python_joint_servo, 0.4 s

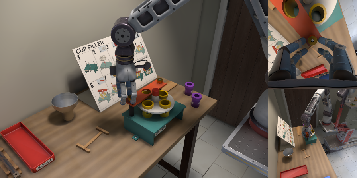R joints -38 28 99 -1 53 -108, 733 342 165, 0 -1 -100, -83 55 -1, 32, tips 18 -24 147, 18 24 147, -18 23 147, -18 -23 146. Torso joints 374. Base. Camera 236 836 657, 57 -61 -55, -74 -68 -1
arm.servo_j([-0.667, 0.482, 1.735, -0.009, 0.927, -1.886])
arm.gripper.move(0.032)
arm.move_thumb(0.018, -0.024, 0.147)
arm.move_index(0.018, 0.024, 0.147)
arm.move_middle(-0.018, 0.023, 0.147)
arm.move_ring(-0.018, -0.023, 0.146)
torso.move(0.374)
base.move(0.000, 0.000, 0.000)

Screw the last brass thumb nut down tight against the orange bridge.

arm.servo_j([-0.664, 0.482, 1.736, -0.008, 0.925, -1.872])
arm.gripper.move(0.023)
arm.move_thumb(0.018, -0.018, 0.147)
arm.move_index(0.018, 0.019, 0.147)
arm.move_middle(-0.018, 0.018, 0.147)
arm.move_ring(-0.018, -0.019, 0.146)
